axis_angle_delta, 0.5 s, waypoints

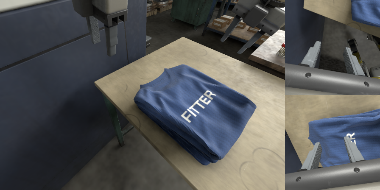R 500 -272 1056, 25 10 -96, -71 -65 -25, 50. L 428 96 1091, 9 14 -99, -67 -72 -16, 51. Base. Head 0 49. Camera 118 0 1255, 66 0 -75, 0 -100 0

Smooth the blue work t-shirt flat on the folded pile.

right position: 5.0 5.0 -3.9; rotation: -0.93 0.36 -0.11 8.6; gripper: 5.5
left position: 1.3 -3.9 -5.5; rotation: -0.83 0.50 -0.25 8.0; gripper: 5.5
base: 0.0 0.0 0.0
